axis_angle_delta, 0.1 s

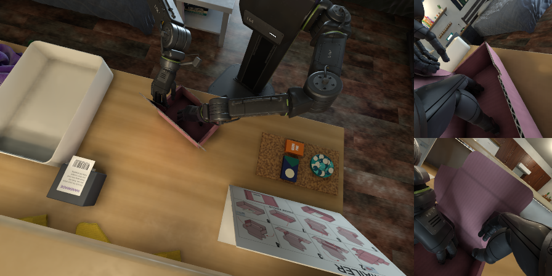R 624 -59 117, 12 16 -98, 98 13 14, 23, tips 13 21 105, 18 57 106, 4 57 105, -11 58 102, -23 59 92. L 592 19 14, 7 1 -100, -26 97 0, 71, tips 11 0 106, 17 -82 106, 3 -85 105, -11 -85 103, -23 -83 88. Base. Camera 815 220 711, -28 -15 -95, -63 77 6

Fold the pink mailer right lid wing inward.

right position: -2.4 -2.1 0.3; rotation: -0.55 -0.10 0.83 1.2; gripper: 2.4; thumb: 0.0 0.1 0.0; index: 0.0 0.1 0.0; middle: 0.0 0.1 0.0; little: -0.1 -0.1 0.0
left position: 0.0 0.2 -1.1; rotation: 0.82 0.58 0.01 0.7; gripper: 5.6; thumb: 0.1 -0.4 0.0; index: 0.0 0.3 0.0; middle: 0.0 0.1 0.0; ring: 0.0 0.0 0.0; little: 0.0 -0.1 -0.1
base: 0.0 0.0 0.0
